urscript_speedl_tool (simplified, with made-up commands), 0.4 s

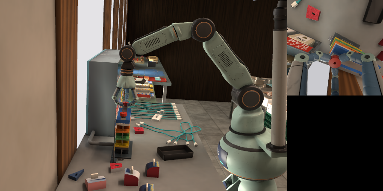R -63 380 1271, 0 100 -1, -5 -1 -100, 24, tips 0 -20 131, 17 9 131, -17 10 131. Base. Camera 577, 2 25 97, 100 -7 0

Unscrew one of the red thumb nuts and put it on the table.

speedl(in_tool([-0.002, 0.001, -0.002, 0.01, 0.00, -2.21]), a=5)
rq_move(239)
set_thumb([0.000, 0.000, 0.000])
set_index([0.000, 0.000, 0.000])
set_middle([0.000, 0.000, 0.000])
set_base([0.000, 0.000, 0.000])
